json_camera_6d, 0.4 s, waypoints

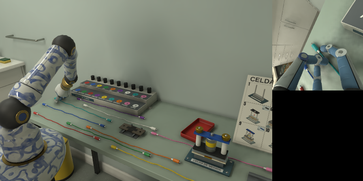R -499 48 1421, -53 48 69, 59 80 -10, 21, tips 0 21 120, 16 8 146, -16 7 146. Base. Camera 626, -5 -91 -41
{"arm": {"position": [-0.499, 0.048, 1.421], "rotation": [0.602, -0.359, 0.713, 0.594, 0.798, -0.099], "gripper": 0.021, "thumb": [0.000, 0.021, 0.120], "index": [0.016, 0.008, 0.146], "middle": [-0.016, 0.007, 0.146]}, "base": [0.000, 0.000, 0.000]}

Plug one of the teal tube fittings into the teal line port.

{"arm": {"position": [-0.500, 0.051, 1.423], "rotation": [0.604, -0.359, 0.712, 0.595, 0.797, -0.102], "gripper": 0.032, "thumb": [0.000, 0.021, 0.120], "index": [0.019, 0.016, 0.148], "middle": [-0.019, 0.017, 0.148]}, "base": [0.000, 0.000, 0.000]}
